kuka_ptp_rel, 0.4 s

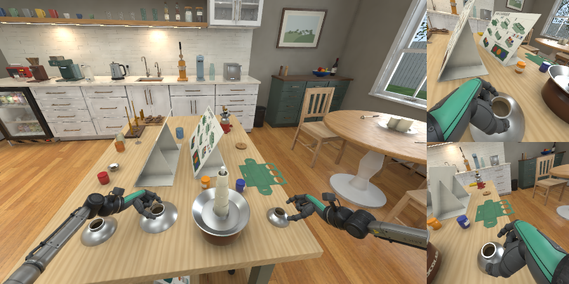R joints 52 79 -87 90 -113 -5 -108, 508 -391 67, 34 63 -70, 88 -48 0, 43, tips 15 7 124, 15 86 126, 6 44 74, -10 40 66, -22 39 60. L joints 45 22 -34 46 93 -50 -17, 615 127 45, -16 -69 -71, -97 23 0, 38, tips 15 -10 124, 15 -83 125, 6 -43 74, -10 -41 66, -21 -39 60. Torso joints 297. Base. Camera 124 -16 618, 86 -15 -50, -17 -99 1

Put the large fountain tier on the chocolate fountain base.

R: GRIP(42.8)
L: GRIP(17.2)
L: SET_thumb({thumb_x 0.8, thumb_y -15.8, thumb_z -1.9})
L: SET_index({index_x 1.9, index_y 17.2, index_z -1.9})
L: SET_middle({middle_x 0.1, middle_y -0.1, middle_z -2.9})
L: SET_ring({ring_x 0.1, ring_y 0.7, ring_z -2.3})
L: SET_little({little_x 0.7, little_y 0.1, little_z -2.3})
